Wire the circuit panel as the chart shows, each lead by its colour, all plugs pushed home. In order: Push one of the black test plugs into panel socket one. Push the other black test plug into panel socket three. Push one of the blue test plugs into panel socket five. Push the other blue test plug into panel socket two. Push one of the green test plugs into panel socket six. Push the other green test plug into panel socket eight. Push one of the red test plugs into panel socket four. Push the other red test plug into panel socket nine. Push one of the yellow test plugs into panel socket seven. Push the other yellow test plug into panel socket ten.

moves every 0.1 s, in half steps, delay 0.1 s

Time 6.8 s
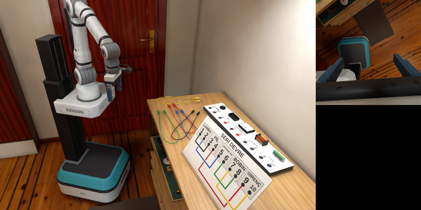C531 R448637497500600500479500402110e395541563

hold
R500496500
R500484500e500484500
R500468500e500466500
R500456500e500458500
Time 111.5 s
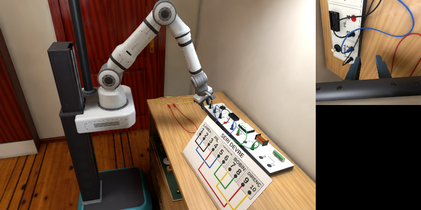C531 R573670529531590531426543449032e508538507

R429500589526504525500
R429502590525502527500
R429502590522502528500
R431502589520500530500
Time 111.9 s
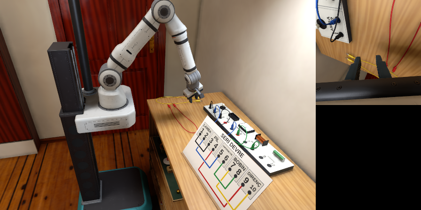C531 R557670548515587546417537458032e506536513

R429506589519500531500
R432520585518500535500
R439538579516500537500
R454562559511502537500
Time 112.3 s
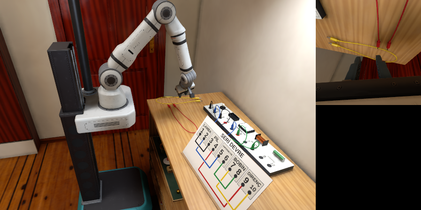C531 R542673566495582557409520463032e508539521

R469580538507506536500
R484572518504504527500
R494550506500502513500
R497524501
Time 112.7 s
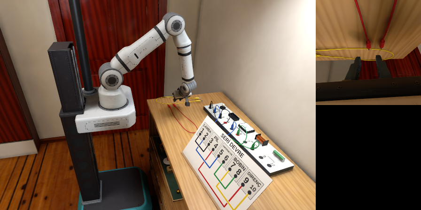C531 R536688573478577560406501465032e520554529

R500508500500500500500
hold
hold
R497510510
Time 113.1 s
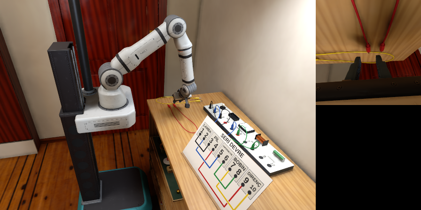C531 R536690573478577560406500466032e522557529

R494524519500502500500
R492536525500504500500
R490538524500504500500
R491534520
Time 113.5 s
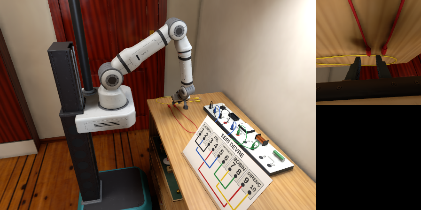C531 R535696577479577560405500467032e523560532

R496528513
R498520508
R498514506
R499510504
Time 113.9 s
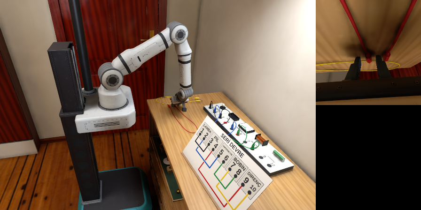C531 R534702580479577560405500468032e525566536

R499510502
hold
hold
R500506500499500502468
hold
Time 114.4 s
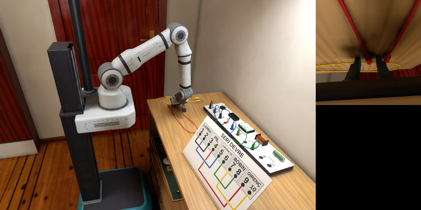C531 R534703580479577561405500468032e526567537

hold
hold
hold
hold
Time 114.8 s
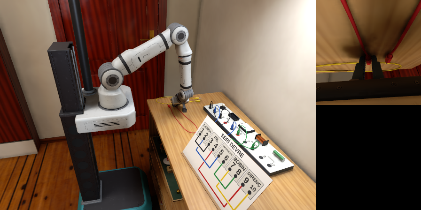C531 R534703580479576561405500468013e526567536

hold
hold
R496482501497496495500
R496454499495492490500
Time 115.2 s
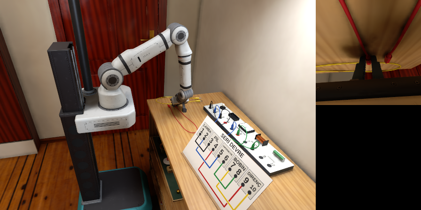C531 R534703580479577561405500467012e526567536

R501422498490486478500
R506404496488480467500
R511398493486478460500
R519400485484478457500
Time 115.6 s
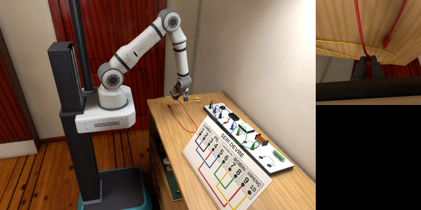C531 R535685580489584553412516456012e515551536

R536408474484484457500
R554420463482488458500
R575448451479492462500
R590474443478496464500
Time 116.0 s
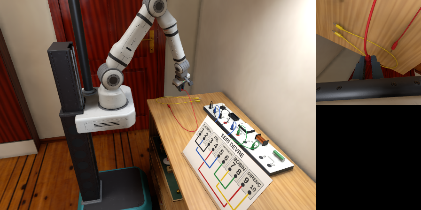C531 R544666573512590542426536443012e497533530

R599492442475496467500
R601498440473498468500
R601500442473498468500
R601500442472496470500
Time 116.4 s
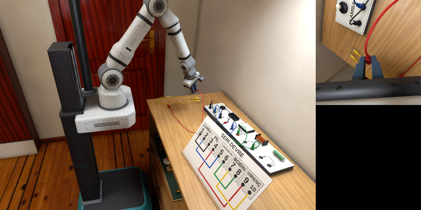C531 R565664561533591526438542434012e498532527

R600502444471496472500
R602502445471498472500
R602500445471498472500
R600500444471498474500
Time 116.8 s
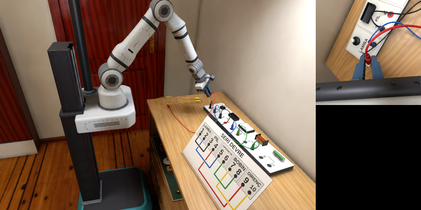C531 R587664549552585509449540424012e505537526

R601502442471498474500
R597502439471500474500
R587502432468502475500
R566506425467502479500
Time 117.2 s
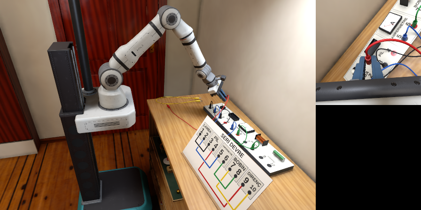C531 R609664536568573493457531415012e514546525

R508520431465498491500
R453538443464494501500
R450566467467490504500
R476588488473490506500
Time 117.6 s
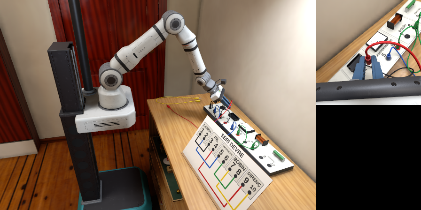C531 R608669523572565477462511408012e519551524

R501580498484494505500
R506552502492498504500
R502522501497500501500
hold
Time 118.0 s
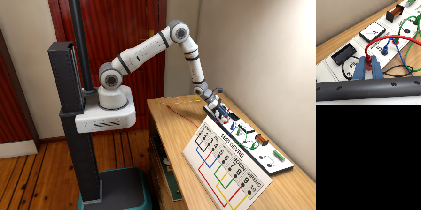C531 R608684522571565473465499406012e526562527

hold
hold
hold
hold
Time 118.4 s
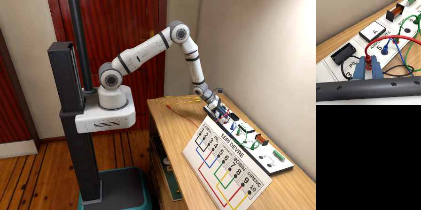C531 R608684522572564473465499406012e526563527

hold
R500506506
R502514513
R503518518
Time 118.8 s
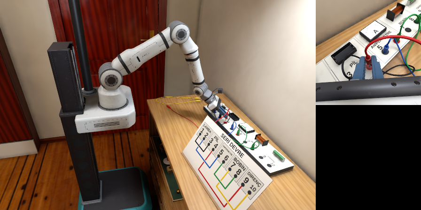C531 R608685523572564473465499406012e526563528

R502514513
R506506496
R511502480
R513500473
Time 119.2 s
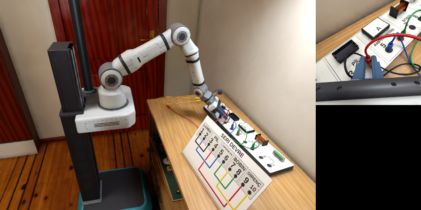C531 R609688524572564473465499406012e528566529

R513500473
R511500474
R511500472
R509504471
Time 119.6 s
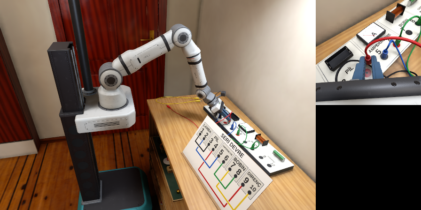C531 R612687518572564473465499406012e529567525

R512500476
R499498497
R486498517
R481498525
